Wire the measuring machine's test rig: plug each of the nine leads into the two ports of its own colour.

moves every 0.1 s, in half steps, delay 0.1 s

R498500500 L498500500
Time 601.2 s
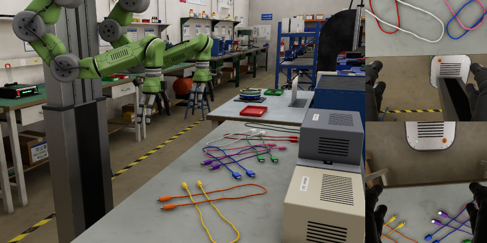C514 R474573560500600500546500589126t518426647i518574647m482574647r482426647e399526553 L523573626500600500454500411126t518574647i518426647m482426647r482574647e450528641

R498506500 L498506500
R498520500e500518500 L498518500e500518500
R498534500e500534500 L498534500e500534500
R500542500e500544500 L498544500e500544500
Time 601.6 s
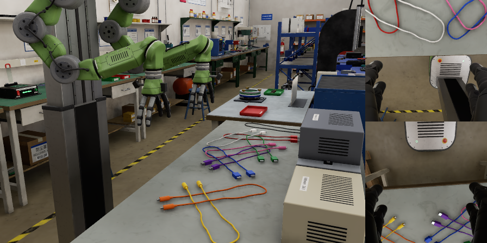C514 R474576560500600500546500589126t518426647i518574647m482574647r482426647e399527553 L523575626500600500454500411126t518574647i518426647m482426647r482574647e449529641

R500538500e500542500 L498540500e500542500
R498528500e500534500 L498526500e500532500
L500510500
hold
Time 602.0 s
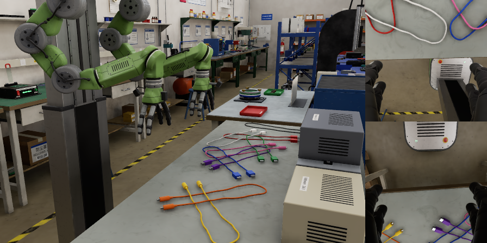C514 R474583560500600500546500589126t518426647i518574647m482574647r482426647e399535553 L523583626500600500454500411126t518574647i518426647m482426647r482574647e449538641

hold
hold
hold
B501501500
B507503501
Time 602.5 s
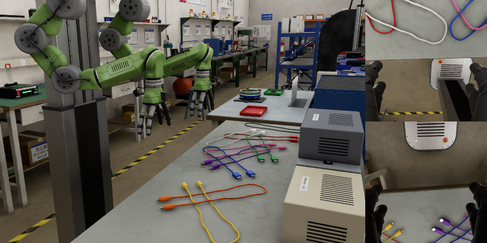C514 R474583560500600500546500589126t518426647i518574647m482574647r482426647e399536553 L523583626500600500454500411126t518574647i518426647m482426647r482574647e450538641

B517508502
R504500499 B527513503
B536517504
B544521506
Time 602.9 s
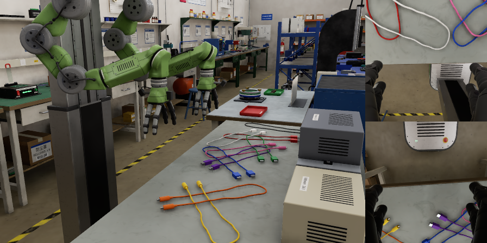C514 R482582560501600500545500589126t518426647i518574647m482574647r482426647e406536552 L530582627501600500455501411126t518574647i518426647m482426647r482574647e456538641

B552525507
B556527507
B559528507
L498500500 B559528507
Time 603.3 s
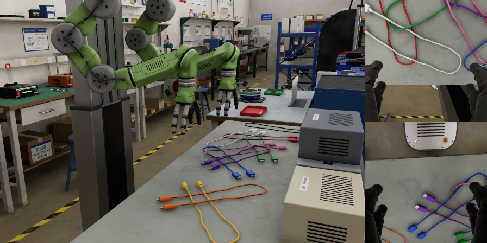C514 R508582561500600500544500590126t518426647i518574647m482574647r482426647e430536552 L555583628500600500456500410126t518574647i518426647m482426647r482574647e478538641

B559528507
B556527507
B553525507
B547522506
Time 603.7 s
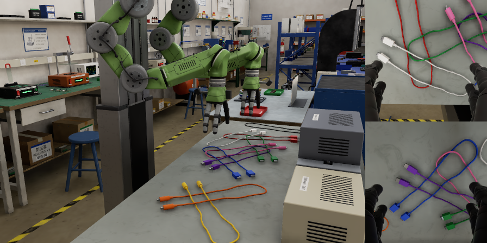C514 R536583562500600500542500591126t518426647i518574647m482574647r482426647e458536551 L581583631500600500458500409126t518574647i518426647m482426647r482574647e504538642

B539519505
B530514503
B520509502
B511505501
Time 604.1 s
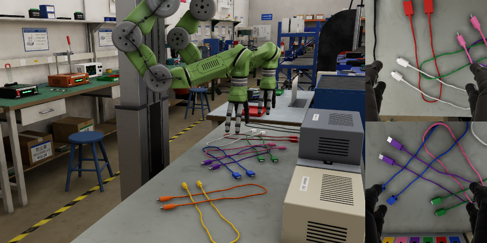C514 R554583563499600500541500591126t518426647i518574647m482574647r482426647e477536552 L598583632500600500459500409126t518574647i518426647m482426647r482574647e522538643

hold
hold
hold
hold
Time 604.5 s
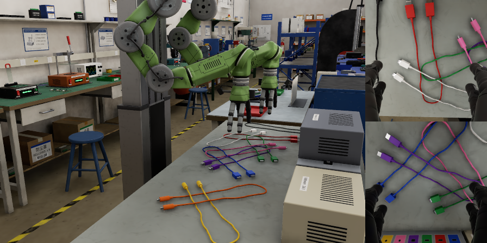C514 R554582563500600500540500591126t518426647i518574647m482574647r482426647e480536552 L598582633500600500459500409126t518574647i518426647m482426647r482574647e524538643

hold
hold
hold
hold
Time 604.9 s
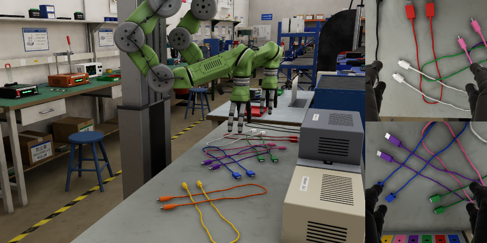C514 R555583563500600500540500591126t518426647i518574647m482574647r482426647e480536552 L599583632500600500459500409126t518574647i518426647m482426647r482574647e525538643

hold
E496500
E480502
E458505
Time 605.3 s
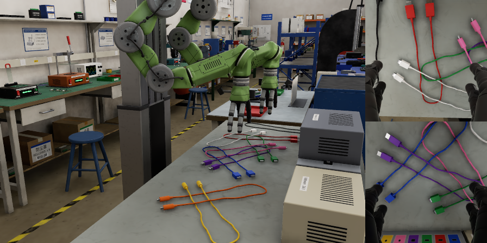C514 R554582563500600500540500591126t518426647i518574647m482574647r482426647e480536552 L599583633500600500459500409126t518574647i518426647m482426647r482574647e525538643

E445507
E451506
hold
hold
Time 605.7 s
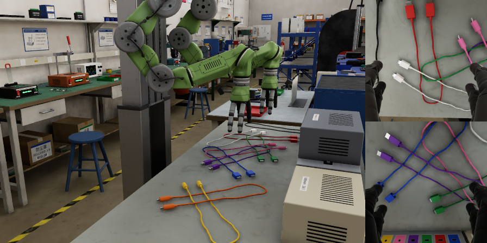C514 R555583563500600500540500591126t518426647i518574647m482574647r482426647e480536552 L599583632500600500459500409126t518574647i518426647m482426647r482574647e525538643

hold
hold
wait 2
R502500499500502500500 L502498499500502500500
R518508501500510500500t500506500i500494500m500494500r500506500 L521492497500508500500
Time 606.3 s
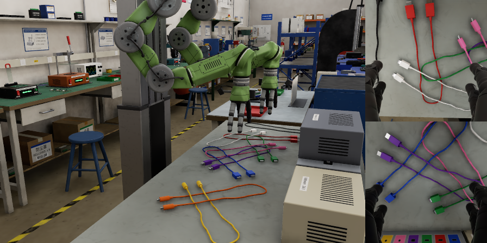C514 R555583563500600500541500591126t518426647i518574647m482574647r482426647e480536552 L599583632500600500459500409126t518574647i518426647m482426647r482574647e525538643

R538518502500518500500t500512500i500489500m500489500r500511500 L543486494500518500500
R560528502500528500500i500489500m500489500r500511500 L566482490500528500500
R572534500500534500500t500509499i500489499m500489499r500511499 L578480489500534500500
R580536501499536498500t500506500i500489500m500489500r500511500 L580478493499536498500
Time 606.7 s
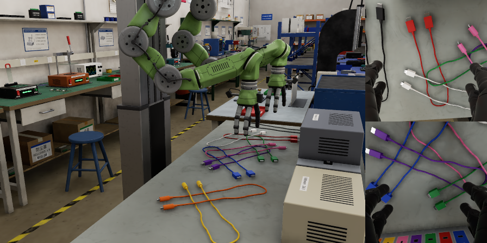C514 R564587564499600500554500584109t518438647i518563647m482563647r482437647e487537553 L609580631499600500446500416126t518574647i518426647m482426647r482574647e534537642

R580536501501538497500t500505500i500489500m500489500r500511500 L570476504499536498500
R578536502501538497500t500506500i500488500m500488500r500512500 L542480529499536498500
R571534503499536498500t500507500i500489500m500489500r500511500 L514482555499536498500e516492510
R558526502498530496500t500508500i500489500m500489500r500511500 L492486574499536498500e494492516
